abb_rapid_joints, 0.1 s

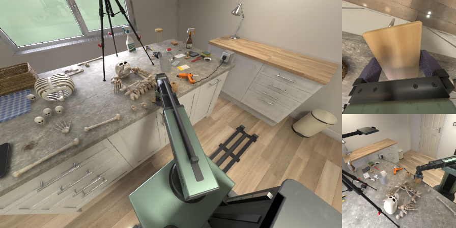R joints 25 78 78 1 -89 -50, 558 -232 926, 2 1 -100, -42 91 0, 94. Torso joints 639. Base. Camera 16 121 1516, 51 -41 -76, -63 -78 0
MoveAbsJ [24.9,77.8,77.8,0.9,-89.1,-49.9], vmax, fine, tool0;
g_MoveTo 94.0;
Set_torso [639.0];
Set_base [0.0,0.0,0.0];

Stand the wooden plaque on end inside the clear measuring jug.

MoveAbsJ [27.2,68.6,68.6,5.9,-85.3,-52.5], vmax, fine, tool0;
